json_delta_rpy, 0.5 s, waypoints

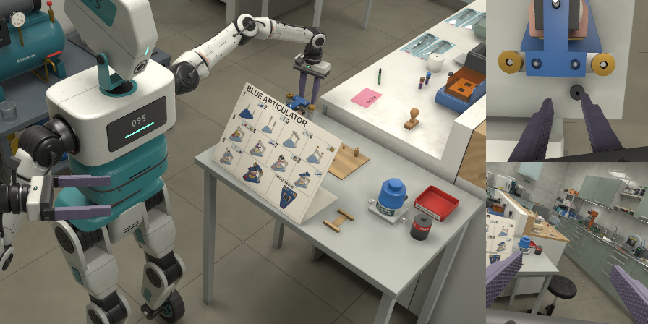R 340 -254 1247, 59 80 -7, 79 -56 23, 128. L 134 814 921, 1 0 -100, -99 -16 -1, 40. Base. Camera 1234 -819 2218, -50 58 -64, 73 68 5

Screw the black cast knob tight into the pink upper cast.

{"right": {"position": {"x": 1.0, "y": 0.7, "z": -0.1}, "rotation": {"roll": 0.0, "pitch": 0.0, "yaw": -0.2}}, "left": {"position": {"x": -19.0, "y": -2.4, "z": -30.5}, "rotation": {"roll": 0.3, "pitch": 0.6, "yaw": 4.1}}, "base": {"forward": 0.5, "left": -0.1, "turn_left": 0.0}}
